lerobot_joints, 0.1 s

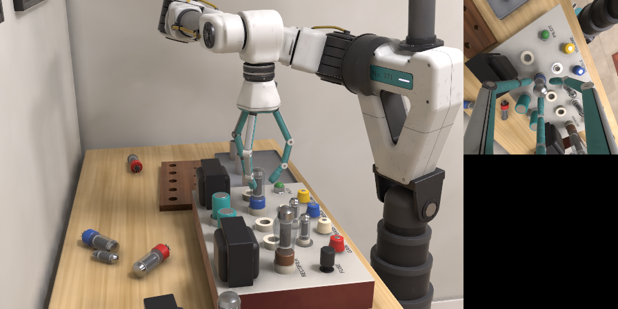R joints 113 39 -92 123 -75 90 164, 368 -66 143, 0 1 -100, -17 99 1, 45, tips 0 -29 199, 24 14 199, -25 14 199. Torso joints 268. Base. Camera 920 809 570, -46 -82 -34, -87 49 -1
{"j1.pos": 113.0, "j2.pos": 39.3, "j3.pos": -92.1, "j4.pos": 122.9, "j5.pos": -74.8, "j6.pos": 89.9, "j7.pos": 163.8, "grip.pos": 25, "thumb_x.pos": 0.0, "thumb_y.pos": -29.1, "thumb_z.pos": 198.9, "index_x.pos": 24.3, "index_y.pos": 14.2, "index_z.pos": 199.3, "middle_x.pos": -24.9, "middle_y.pos": 14.4, "middle_z.pos": 199.1, "t1.pos": 267.7, "forward.pos": 0.0, "left.pos": 0.0, "turn_left.pos": 0.0}

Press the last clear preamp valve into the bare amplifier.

{"j1.pos": 113.2, "j2.pos": 39.3, "j3.pos": -92.0, "j4.pos": 122.8, "j5.pos": -74.5, "j6.pos": 90.1, "j7.pos": 163.8, "grip.pos": 26, "thumb_x.pos": 0.0, "thumb_y.pos": -29.1, "thumb_z.pos": 199.0, "index_x.pos": 25.4, "index_y.pos": 14.3, "index_z.pos": 199.3, "middle_x.pos": -24.9, "middle_y.pos": 14.4, "middle_z.pos": 198.5, "t1.pos": 267.7, "forward.pos": -0.2, "left.pos": 0.0, "turn_left.pos": 0.0}
